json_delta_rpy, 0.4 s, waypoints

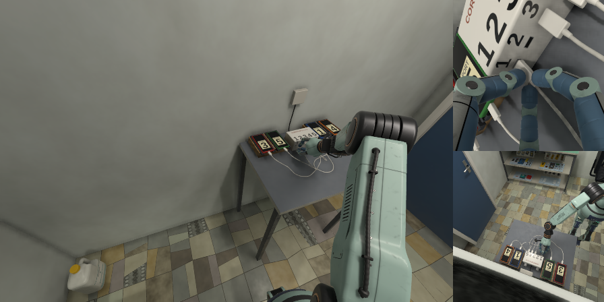R 580 -422 54, 72 0 -70, -70 1 -72, 8, tips 0 -12 146, 10 7 146, -10 7 146. Base. Camera 49 184 713, 68 -23 -70, -32 -95 0

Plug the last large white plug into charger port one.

{"arm": {"position": {"x": 3.9, "y": -0.1, "z": -1.0}, "rotation": {"roll": 0.0, "pitch": -0.1, "yaw": 0.0}, "grip": 0.07, "thumb": {"thumb_x": 0.0, "thumb_y": -0.8, "thumb_z": 0.4}, "index": {"index_x": 2.2, "index_y": -0.1, "index_z": 1.7}, "middle": {"middle_x": -1.1, "middle_y": -1.0, "middle_z": 0.4}}, "base": {"forward": 0.0, "left": -0.1, "turn_left": 0.0}}
